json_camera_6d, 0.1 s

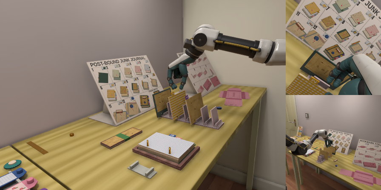R 144 -37 809, 5 97 25, -78 -11 61, 16, tips 15 31 124, 24 62 125, 6 63 125, -10 40 66, -21 39 60. Base. Camera 1092, -5 -97 -25
{"arm": {"position": [0.144, -0.037, 0.809], "rotation": [-0.622, 0.223, -0.751, -0.782, -0.115, 0.613], "gripper": 0.016, "thumb": [0.015, 0.031, 0.124], "index": [0.024, 0.062, 0.125], "middle": [0.006, 0.063, 0.125], "ring": [-0.010, 0.040, 0.066], "little": [-0.021, 0.039, 0.060]}, "base": [0.000, 0.000, 0.000]}

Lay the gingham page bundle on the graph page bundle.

{"arm": {"position": [0.144, -0.030, 0.810], "rotation": [-0.623, 0.223, -0.750, -0.780, -0.114, 0.615], "gripper": 0.016, "thumb": [0.015, 0.031, 0.124], "index": [0.023, 0.063, 0.125], "middle": [0.006, 0.062, 0.125], "ring": [-0.010, 0.040, 0.066], "little": [-0.022, 0.039, 0.059]}, "base": [0.000, 0.000, 0.000]}
